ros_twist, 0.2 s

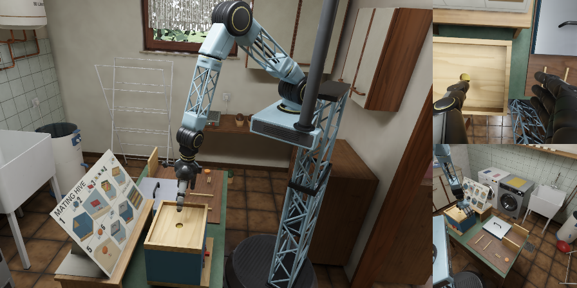R 304 551 278, 8 5 -100, 50 -87 -1, 132, tips 0 -88 176, 30 68 178, 0 68 178, -30 70 178. Camera -323 1296 1012, 48 -76 -45, -83 -56 6

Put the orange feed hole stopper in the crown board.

twist: {linear: {x: 0.123, y: -0.207, z: -0.002}, angular: {x: 0.10, y: -0.16, z: 0.01}}
gripper: {position: 0.112}
thumb: {thumb_x: 0.000, thumb_y: 0.036, thumb_z: -0.001}
index: {index_x: 0.000, index_y: -0.034, index_z: 0.000}
middle: {middle_x: 0.000, middle_y: -0.035, middle_z: 0.000}
ring: {ring_x: 0.000, ring_y: -0.036, ring_z: 0.000}
